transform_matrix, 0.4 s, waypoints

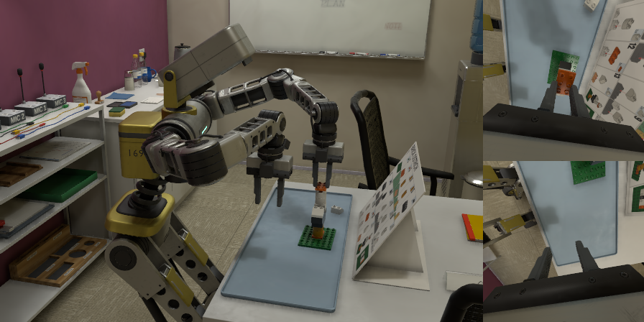R 323 -207 190, 0 0 -100, 99 -15 0, 46. L 463 -25 177, 0 0 -100, 99 -16 0, 25. Base. Camera 411 -1484 742, -12 94 -33, 99 13 1
right matrix: 0.154 0.988 -0.001 0.323 0.988 -0.154 -0.003 -0.207 -0.003 0.000 -1.000 0.190; gripper: 0.046
left matrix: 0.157 0.988 0.003 0.463 0.988 -0.157 0.003 -0.025 0.003 0.003 -1.000 0.177; gripper: 0.025
base: 0.000 0.000 0.000

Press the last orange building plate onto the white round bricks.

right matrix: 0.154 0.988 -0.001 0.323 0.988 -0.154 -0.004 -0.206 -0.004 0.000 -1.000 0.190
left matrix: 0.157 0.988 0.003 0.463 0.988 -0.157 0.003 -0.025 0.003 0.003 -1.000 0.173; gripper: 0.000
